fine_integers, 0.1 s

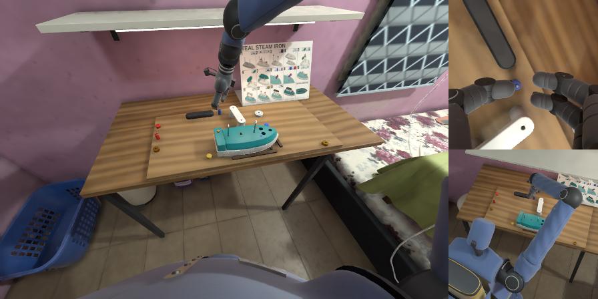R 795 61 84, 25 21 -95, 94 -28 19, 21, tips 0 -23 159, 15 21 160, -15 21 160. Base. Head 3 48. Camera 135 1 479, 67 3 -75, 5 -100 0
79477,6078,8432,-24452,-18804,-5181,2141,0,-2266,15894,1517,2139,15996,-1517,2111,15979,0,0,0,455,8366

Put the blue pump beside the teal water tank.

79443,6136,8038,-24377,-18804,-5004,2152,0,-2259,15904,1517,2169,16011,-1517,2141,15994,-3,10,0,455,8356
